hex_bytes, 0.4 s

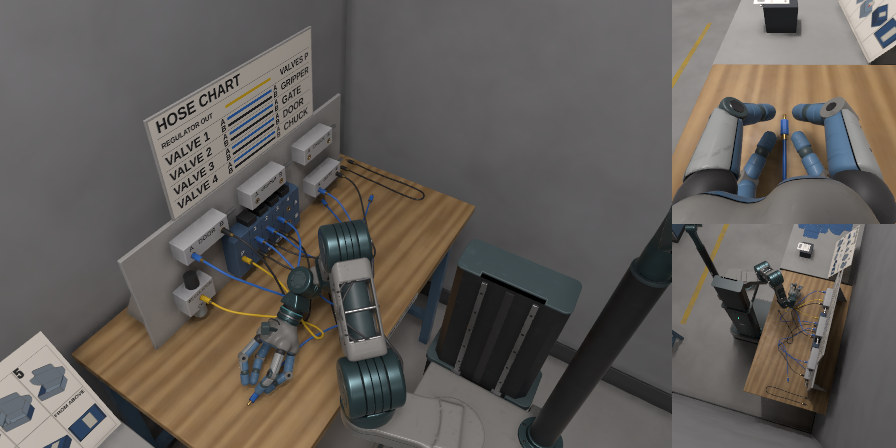R -174 1096 610, -43 59 -69, -37 58 73, 38, tips 0 -28 157, 28 0 157, 0 28 158, -29 0 157. Base. Camera 1146, 1 69 73, 100 -1 0

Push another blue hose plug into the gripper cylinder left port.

7818898A780E7FB7F4C2F800800800800800800800800800800800800800800800
